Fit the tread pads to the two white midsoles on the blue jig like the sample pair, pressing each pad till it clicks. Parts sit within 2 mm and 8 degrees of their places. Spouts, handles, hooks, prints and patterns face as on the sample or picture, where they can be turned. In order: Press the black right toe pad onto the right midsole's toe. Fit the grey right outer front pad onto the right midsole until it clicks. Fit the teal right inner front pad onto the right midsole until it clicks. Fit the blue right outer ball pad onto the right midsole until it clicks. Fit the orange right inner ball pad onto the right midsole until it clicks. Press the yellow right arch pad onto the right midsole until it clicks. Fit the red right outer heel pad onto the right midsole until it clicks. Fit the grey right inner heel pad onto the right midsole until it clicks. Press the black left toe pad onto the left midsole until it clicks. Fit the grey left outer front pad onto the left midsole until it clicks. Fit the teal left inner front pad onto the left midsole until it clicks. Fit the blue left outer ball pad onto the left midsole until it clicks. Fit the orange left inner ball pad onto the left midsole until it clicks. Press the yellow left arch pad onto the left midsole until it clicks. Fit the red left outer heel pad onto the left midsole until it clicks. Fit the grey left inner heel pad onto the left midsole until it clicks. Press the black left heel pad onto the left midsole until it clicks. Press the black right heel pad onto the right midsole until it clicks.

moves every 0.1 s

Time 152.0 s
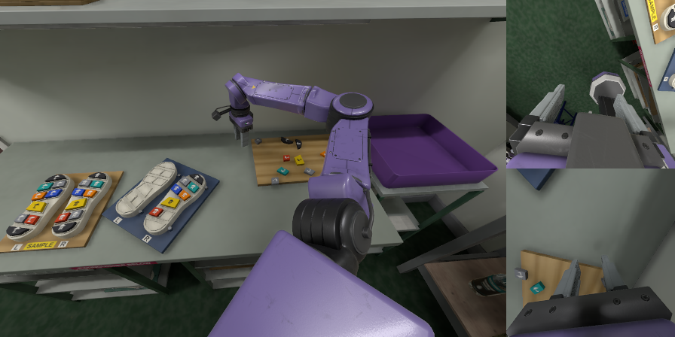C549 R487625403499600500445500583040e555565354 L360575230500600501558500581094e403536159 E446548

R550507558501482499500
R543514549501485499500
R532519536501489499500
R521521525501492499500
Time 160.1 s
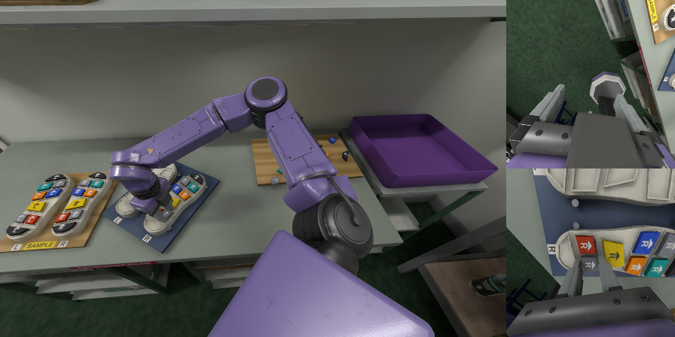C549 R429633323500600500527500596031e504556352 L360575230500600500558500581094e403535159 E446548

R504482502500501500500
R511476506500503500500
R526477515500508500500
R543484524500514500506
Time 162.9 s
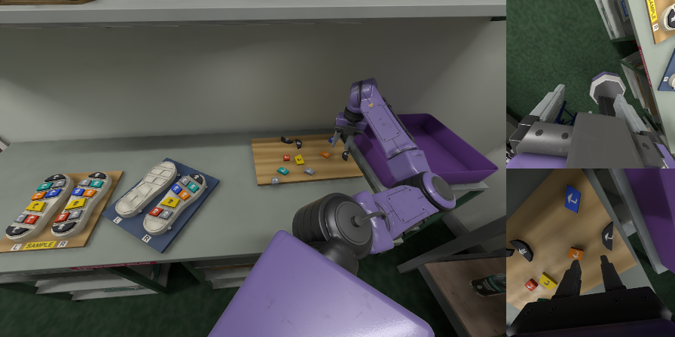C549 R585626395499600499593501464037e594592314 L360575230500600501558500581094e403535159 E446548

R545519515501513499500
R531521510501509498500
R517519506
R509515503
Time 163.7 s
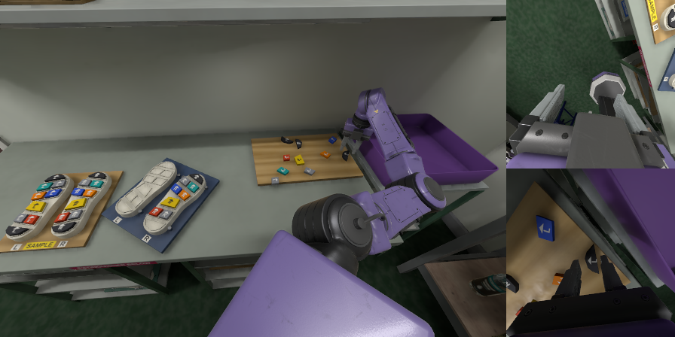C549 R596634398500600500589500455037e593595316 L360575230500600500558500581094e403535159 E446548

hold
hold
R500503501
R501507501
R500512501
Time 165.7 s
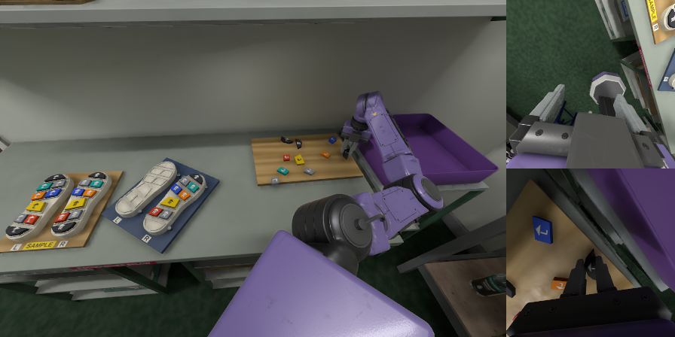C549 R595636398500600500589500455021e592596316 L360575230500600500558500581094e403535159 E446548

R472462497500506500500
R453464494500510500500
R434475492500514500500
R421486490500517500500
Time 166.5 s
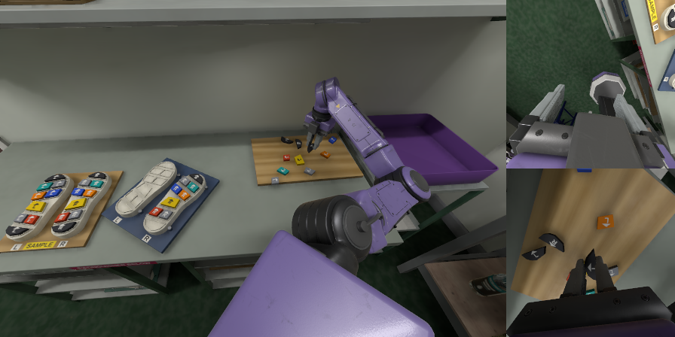C549 R552625393501600500570499429021e589596322 L360575230500600500558500581094e403535159 E446548

R409500489500519501500e473512532
R409499489500519501500
R409499490500520501500e468497539
R410499490500520501500e469483540
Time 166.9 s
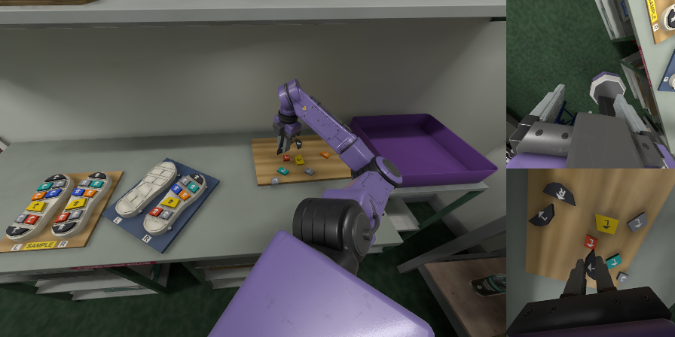C549 R523625390501600500553499415021e580599333 L360575230500600500558500581094e403535159 E446548

R410499490501520501500e469465541
R410499489501520501500e466445542
R410499489500520501500
R411499489500520502500e449408535
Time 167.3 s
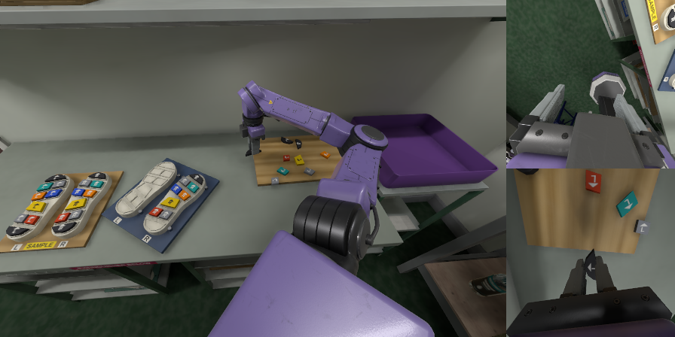C549 R494625386502600500535499406021e569583347 L360575230500600500558500581094e402535159 E446548

R411499490500521502500
R410500490500521503500
R407501489500521502500
R406501488500520502500
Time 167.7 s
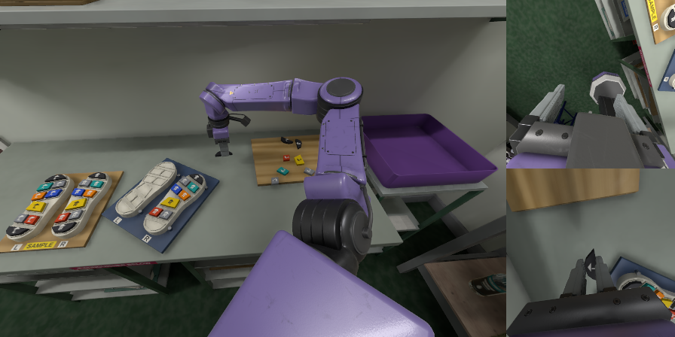C549 R466625384502600500512500401021e546557355 L360575230500600500558500581094e403536159 E446548

R406501488500520502500
R407501488500519502500
R410500488500519502500
R413500489501518502500
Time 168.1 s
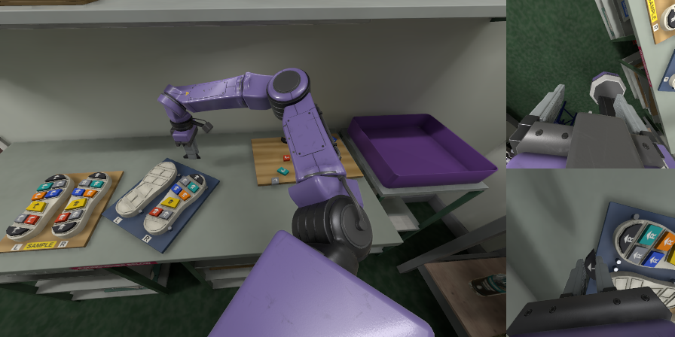C549 R437625380502600499491499400021e517552355 L360575230500600500558500581094e403536159 E446548

R423500491501517502500
R434501492501514502500
R452504494501511502500
R467507496500507501500
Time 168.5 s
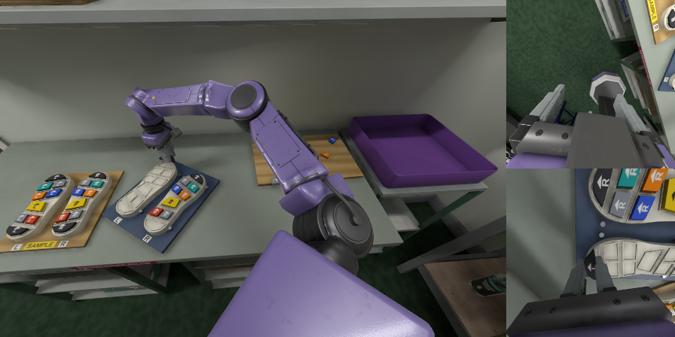C549 R417626377501600500476500403021e495556348 L360575230500600500558500581094e403536159 E446548

R482509499
R491509500
R497507501
R499506500
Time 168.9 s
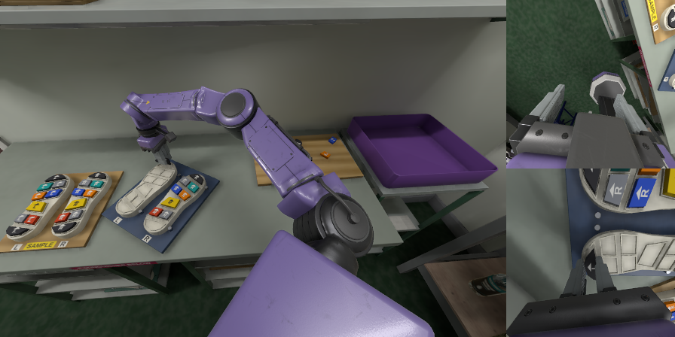C549 R413629377500600499474499404021e490560346 L360575230500600500558500581094e403536159 E446548

hold
R500502500
hold
hold
hold
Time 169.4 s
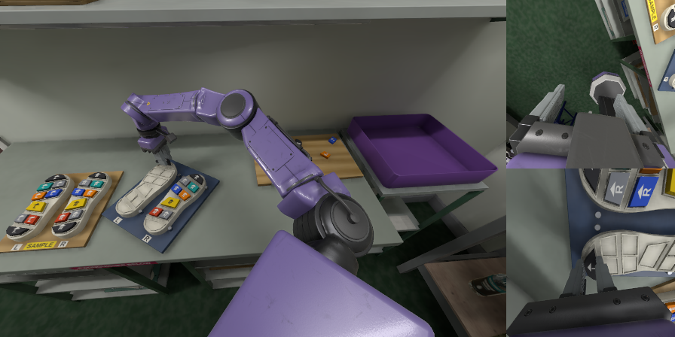C549 R413629377500600499474500404022e490560346 L360575230500600500558500581094e403536159 E446548

R501501500
R502501500
R502503500
R502504500
R501507500500501500500
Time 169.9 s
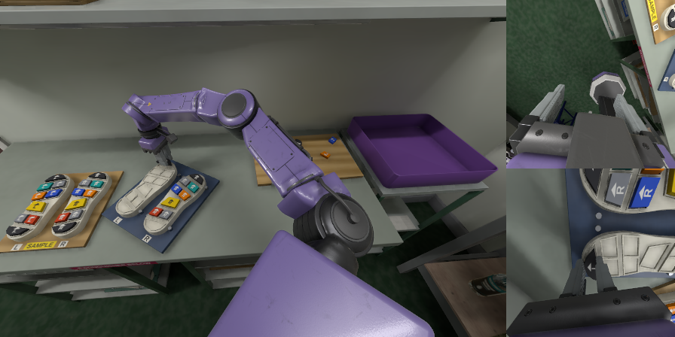C549 R414630377500600499474500404022e490560346 L360575230500600500558500581094e403536159 E446548

R501509500
R500511501
R500512501
R500513501
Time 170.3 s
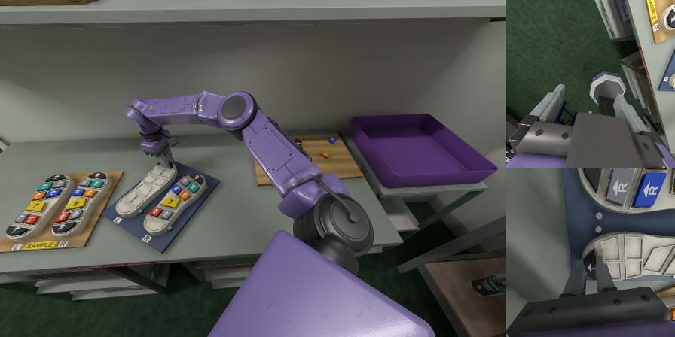C549 R414633377500600499473499404022e490562347 L360575230500600500558500581094e403536159 E446548

R500514502
R500518502
R500520502
R500520503
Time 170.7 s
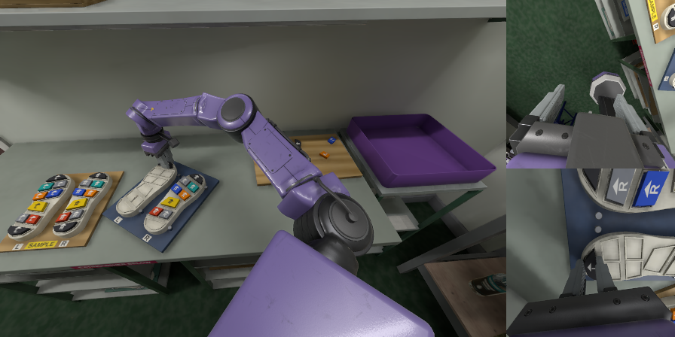C548 R413634378499600500473499404022e489563348 L360575231500600501558499581094e402536161 E446548

hold
hold
R500511502
R501504501
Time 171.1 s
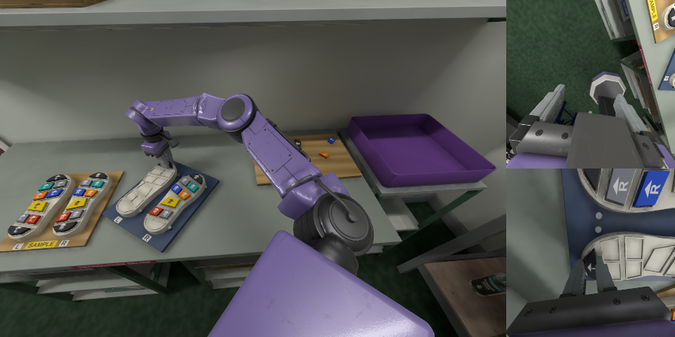C548 R413634378499600500473500404022e489563348 L360575231500600501558499581094e402536161 E446548

R501501501
R501500501500500499510
R501500501500500499506
R500498500
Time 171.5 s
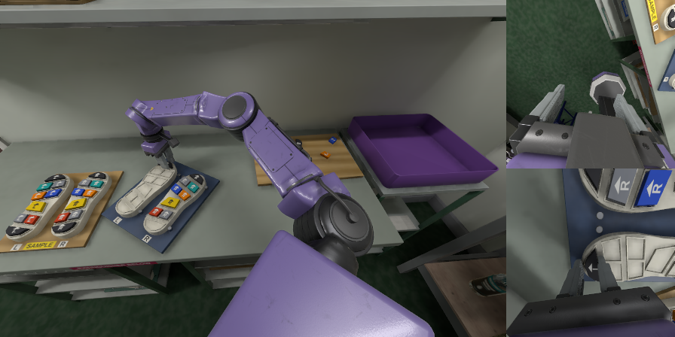C549 R414634377500600500473500404028e491562347 L360575230500600500558500581094e403535159 E446548

R500494499
R501490499
R505482500
R512476500
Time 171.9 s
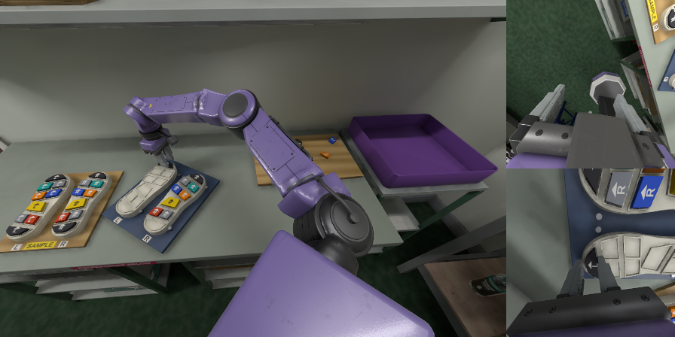C549 R415630377500600500473500404028e491560347 L360575230500600500558500581094e403535159 E446548

R529477500500501500500
R548483499500503500511
R567492499500504500500
R580497498499505500500
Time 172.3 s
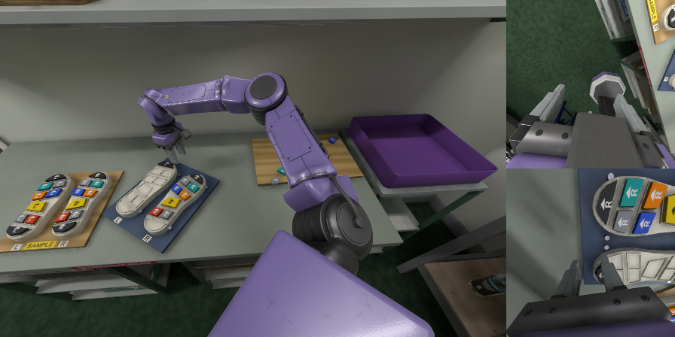C549 R430625377500600501470501405039e505554352 L360575230500600501558500581094e403536159 E446548

R587500497499505500500
R589500497499506500500
R590500496499506499500
R590500496499506499500
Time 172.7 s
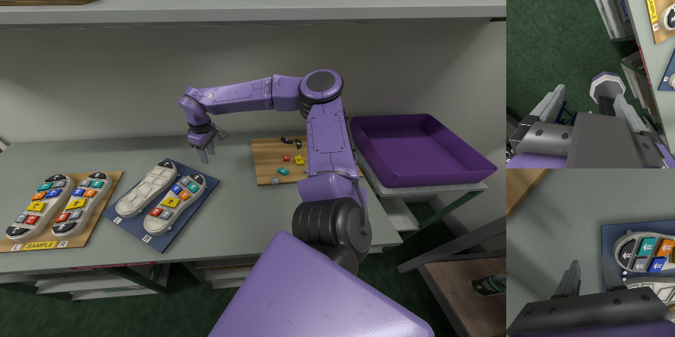C549 R458624377499600500464500407039e535553356 L360575230500600500558500581094e403536159 E446548

R590501496500505499500
R589502496500505499500
R587503495499505499500e576596471
R585503494499505499500
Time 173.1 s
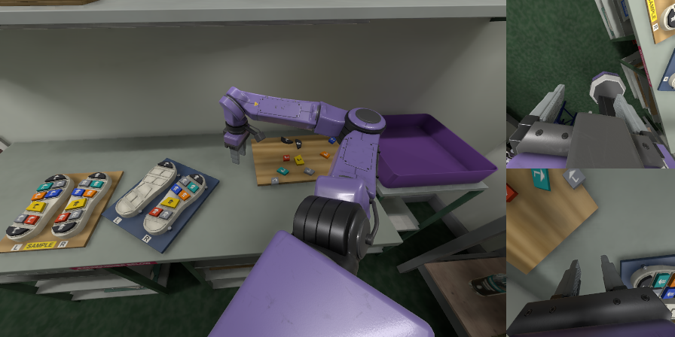C549 R486624376498600500459500409039e564573350 L360575230500600501558500581094e402536159 E446548

R588503495499506499500
R591501497499507498500
R593500497500507498500
R592500497500507497500
